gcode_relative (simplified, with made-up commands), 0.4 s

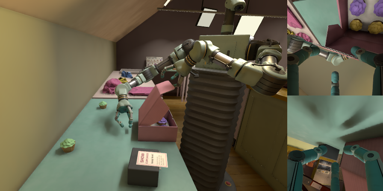R 587 -285 67, 41 68 -61, -79 59 13, 40, tips 0 -28 147, 24 15 147, -24 14 147. L 385 -162 312, -3 -70 -72, 36 66 -66, 72, tips 0 46 147, 38 -22 147, -37 -21 147. Base. Camera 1116 269 480, -73 -61 -30, -65 76 4

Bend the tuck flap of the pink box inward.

T1 G91 G1 X0.0 Y0.0 Z0.0 A0.0 B0.0 C0.0 S40.2
T2 G91 G1 X12.4 Y-32.0 Z1.6 A15.4 B1.8 C1.9 S72.3
